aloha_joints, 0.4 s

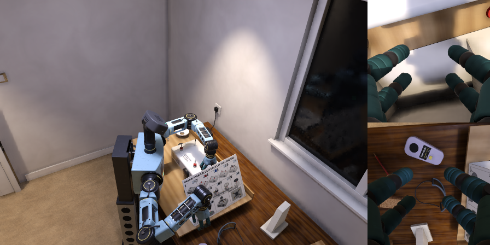R joints 95 91 -67 126 107 -113 -80, 329 -364 341, 0 -1 -100, -46 89 -1, 32, tips 19 -24 131, 19 24 131, -19 24 131, -19 -24 131. L joints 85 42 -83 114 -91 93 87, 416 112 212, 0 -4 -100, 96 26 -1, 40, tips 19 28 131, 19 -28 131, -19 -29 131, -19 29 131. Torso joints 696. Base. Camera 213 -1211 1607, 2 80 -60, 100 0 3
[1.479, 0.741, -1.444, 1.997, -1.597, 1.617, 1.519, 0.36, 0.019, 0.028, 0.131, 0.019, -0.028, 0.131, -0.019, -0.029, 0.131, -0.019, 0.029, 0.131, 1.655, 1.592, -1.164, 2.191, 1.861, -1.965, -1.392, 0.29, 0.019, -0.024, 0.131, 0.019, 0.024, 0.131, -0.019, 0.024, 0.131, -0.019, -0.024, 0.131, 0.696, 0.000, 0.000, 0.000]

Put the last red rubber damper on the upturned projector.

[1.410, 0.699, -1.471, 1.576, -1.666, 1.506, 0.972, 0.36, 0.019, 0.028, 0.131, 0.019, -0.028, 0.131, -0.019, -0.028, 0.131, -0.019, 0.029, 0.131, 1.655, 1.593, -1.164, 2.191, 1.862, -1.966, -1.393, 0.29, 0.019, -0.024, 0.131, 0.019, 0.024, 0.132, -0.019, 0.023, 0.131, -0.019, -0.023, 0.131, 0.696, 0.000, 0.000, 0.000]
